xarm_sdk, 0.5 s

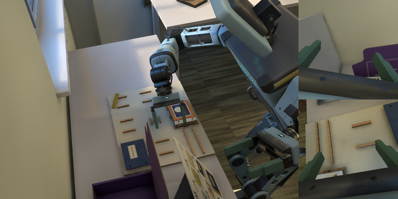R 457 -56 864, 1 68 -73, 100 -1 0, 109. L 430 464 1247, 99 7 -8, 3 -90 -44, 110. Base. Camera 693 872 1855, -12 -74 -66, -97 23 -8
right.set_servo_cartesian([456.8, -56.3, 864.0, 179.8, -42.8, 89.6])
right.set_gripper_position(841)
left.set_servo_cartesian([429.8, 464.3, 1247.0, -100.8, -63.6, -76.1])
left.set_gripper_position(850)
base.move(0.0, 0.0, 0.0)

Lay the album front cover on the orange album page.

right.set_servo_cartesian([563.0, -6.2, 859.9, 180.0, -47.5, 89.8])
left.set_servo_cartesian([429.8, 464.4, 1247.1, -101.1, -63.6, -75.9])
base.move(0.0, -0.1, 0.0)
